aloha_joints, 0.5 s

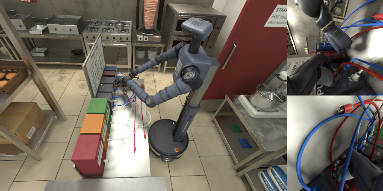R joints 36 37 -60 81 31 -31 -73, 641 -210 40, 84 -28 -47, 1 87 -50, 2, tips 13 35 124, 16 59 126, 7 45 63, -10 43 56, -22 42 51. L joints 44 3 -56 69 28 -41 -46, 653 -94 121, 68 7 -73, -10 99 0, 2, tips 20 -35 123, 16 -59 125, 6 -45 63, -10 -43 56, -22 -42 51. Torso joints 834. Base. Camera 366 924 1002, 1 -72 -70, -100 -7 6
[0.775, 0.050, -0.979, 1.199, 0.493, -0.711, -0.808, 0.02, 0.020, -0.035, 0.123, 0.016, -0.059, 0.125, 0.006, -0.045, 0.063, -0.010, -0.043, 0.056, -0.022, -0.042, 0.051, 0.627, 0.648, -1.053, 1.419, 0.545, -0.547, -1.280, 0.02, 0.013, 0.035, 0.124, 0.016, 0.059, 0.126, 0.007, 0.045, 0.063, -0.010, 0.043, 0.056, -0.022, 0.042, 0.051, 0.834, 0.000, 0.000, 0.000]

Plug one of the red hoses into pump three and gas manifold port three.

[0.775, 0.047, -0.978, 1.192, 0.491, -0.708, -0.805, 0.00, 0.027, -0.072, 0.102, 0.025, -0.022, 0.104, 0.006, -0.045, 0.063, -0.010, -0.044, 0.055, -0.021, -0.041, 0.051, 0.611, 0.622, -1.036, 1.374, 0.478, -0.476, -1.270, 0.00, 0.019, 0.066, 0.110, 0.022, 0.028, 0.110, 0.007, 0.045, 0.063, -0.010, 0.043, 0.056, -0.022, 0.042, 0.051, 0.834, 0.000, 0.000, 0.000]
